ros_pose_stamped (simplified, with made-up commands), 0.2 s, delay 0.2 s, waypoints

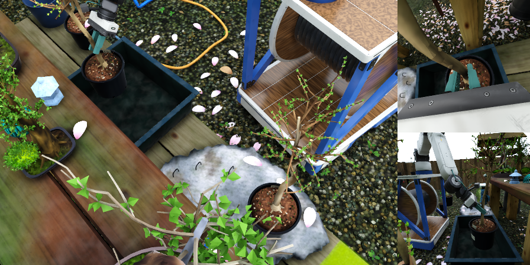R 876 -465 318, 69 16 -70, 16 -98 -6, 18. Camera 1059 548 1276, -25 -44 -86, -81 58 -6
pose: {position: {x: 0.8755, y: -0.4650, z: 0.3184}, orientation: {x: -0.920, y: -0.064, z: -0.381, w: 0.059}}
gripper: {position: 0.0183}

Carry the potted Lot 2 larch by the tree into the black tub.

pose: {position: {x: 0.8753, y: -0.4749, z: 0.2633}, orientation: {x: -0.921, y: -0.068, z: -0.380, w: 0.053}}
gripper: {position: 0.0122}
